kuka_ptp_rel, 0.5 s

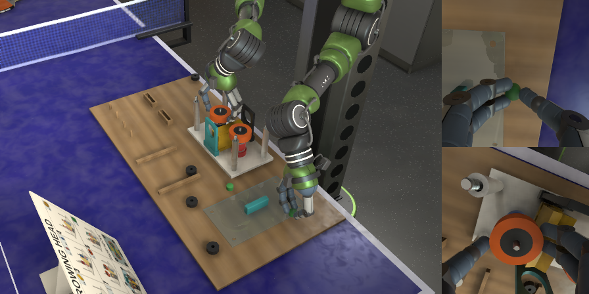R joints -53 6 82 -36 -106 -68, 364 52 100, -1 0 -100, -44 90 1, 58, tips 0 -38 145, 12 37 146, -12 37 146. L joints 23 -6 89 -39 -68 -105, 394 425 61, 1 0 -100, 4 100 0, 8, tips 0 13 145, 12 -12 146, -12 -13 146. Torso joints 759. Base. Camera 948 938 901, -42 -62 -66, -84 54 2

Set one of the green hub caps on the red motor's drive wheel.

R: PTP_REL {A1 4.21, A2 -2.19, A3 14.29, A4 -4.07, A5 -3.35, A6 -16.15}
R: GRIP(41.4)
R: SET_thumb({thumb_x 0.0, thumb_y 10.3, thumb_z 0.0})
R: SET_index({index_x 0.0, index_y -10.6, index_z 0.0})
R: SET_middle({middle_x 0.0, middle_y -10.6, middle_z 0.0})
L: PTP_REL {A1 -19.06, A2 -6.28, A3 12.58, A4 0.44, A5 -14.88, A6 8.76}
L: GRIP(0.0)
L: SET_thumb({thumb_x 0.0, thumb_y 1.4, thumb_z 0.7})
L: SET_index({index_x 0.0, index_y -2.2, index_z 0.7})
L: SET_middle({middle_x 0.0, middle_y -1.2, middle_z 0.8})
